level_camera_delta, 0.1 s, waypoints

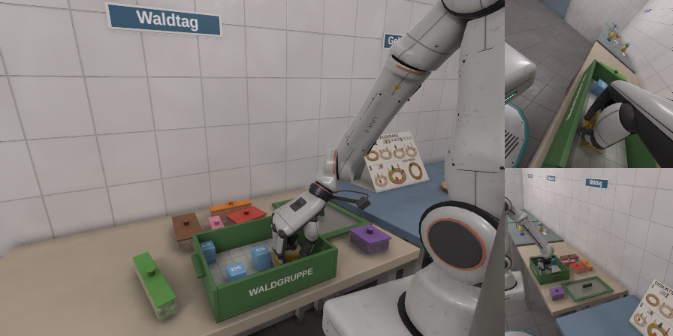R 99 426 555, -1 100 4, -96 0 -29, 5, tips 21 48 176, 23 86 177, 8 63 98, -14 59 87, -30 57 79. Base. Camera 1329, -1 27 96, 100 3 0

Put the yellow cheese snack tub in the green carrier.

R498483510488500496496t501503499i501498500m500499500r500500500l500500500 B500500500
